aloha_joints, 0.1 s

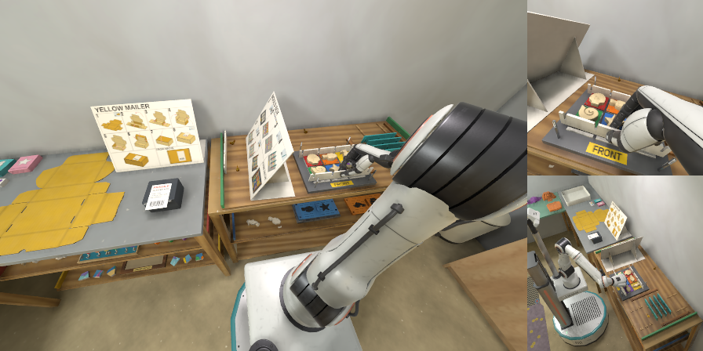R joints 59 11 117 38 69 -100, 457 -278 82, 10 39 -91, 99 -8 8, 0, tips 22 56 177, 24 78 178, 9 64 89, -15 60 79, -31 60 72. Torso joints 389. Base. Camera 17 143 652, 64 -10 -76, -16 -99 0
[1.022, 0.187, 2.036, 0.664, 1.207, -1.743, 0.00, 0.022, 0.056, 0.177, 0.024, 0.078, 0.178, 0.009, 0.064, 0.089, -0.015, 0.060, 0.079, -0.031, 0.060, 0.072, 0.389, 0.000, 0.000, 0.000]

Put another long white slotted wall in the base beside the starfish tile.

[1.017, 0.202, 2.019, 0.659, 1.216, -1.744, 0.00, 0.025, 0.069, 0.173, 0.026, 0.062, 0.172, 0.009, 0.064, 0.089, -0.014, 0.060, 0.080, -0.030, 0.059, 0.072, 0.389, 0.000, 0.000, 0.000]
